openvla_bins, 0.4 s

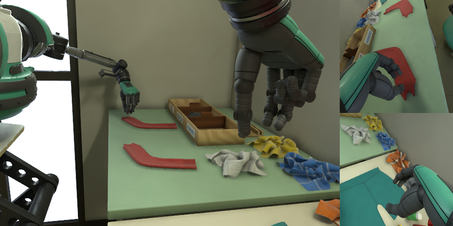R 117 12 354, -5 96 27, 78 -13 62, 49, tips 15 15 125, 23 79 126, 6 79 126, -10 40 66, -22 39 59. L -200 -13 1285, -3 97 23, -60 -20 78, 19, tips 15 -30 124, 24 -64 125, 6 -64 125, -10 -40 66, -21 -39 60. Base. Camera 377, 4 -96 -26

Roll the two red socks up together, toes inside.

128 128 128 128 128 128 131 128 128 128 128 128 128 128 128 128 128 128 128 128 128 128 126 133 132 126 130 127 82 128 132 128 128 124 128 128 124 128 128 128 128 128 128 128 128 128 128
